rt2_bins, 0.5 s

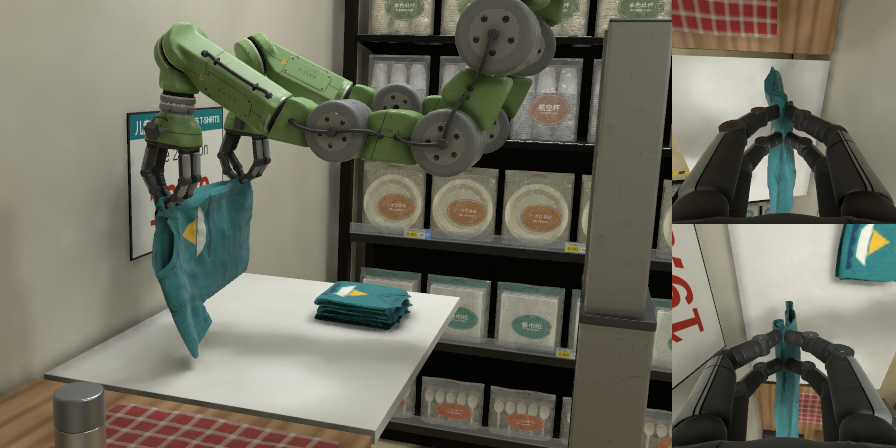R 635 -110 326, 12 0 -99, -99 0 -12, 1, tips 18 -9 145, 18 8 144, -18 8 144, -18 -8 144. L 634 192 325, 12 0 -99, 99 0 12, 0, tips 18 7 148, 18 -9 148, -18 -8 148, -18 8 148. Base. Camera -55 1370 544, 30 -93 -19, -95 -31 3

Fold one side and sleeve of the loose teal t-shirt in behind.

0 126 128 111 127 122 128 255 128 129 127 128 128 128 128 128 128 128 128 128 126 128 111 128 122 128 255 128 128 128 128 128 128 128 128 128 128 128 128 128 128 128
